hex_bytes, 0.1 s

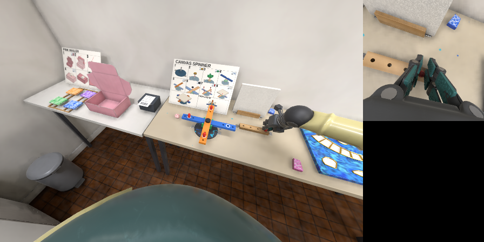R 491 528 469, 16 83 53, 96 0 -30, 15. Base. Camera 575, 0 72 69, 100 0 0

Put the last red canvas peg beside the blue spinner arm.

83A7F17A0800800800FFF800800800
